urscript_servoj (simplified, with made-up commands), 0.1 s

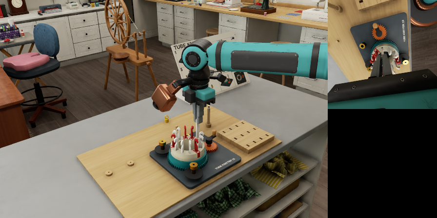R joints -24 -6 99 0 87 -63, 553 214 166, 0 0 -100, -100 6 0, 4. Camera -82 839 674, 71 -54 -46, -63 -78 -5
servoj([-0.4102, -0.1034, 1.7287, -0.0005, 1.5131, -1.0960])
rq_move(246)

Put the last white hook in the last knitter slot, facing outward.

servoj([-0.4090, -0.1016, 1.7365, -0.0009, 1.5049, -1.1059])
rq_move(255)
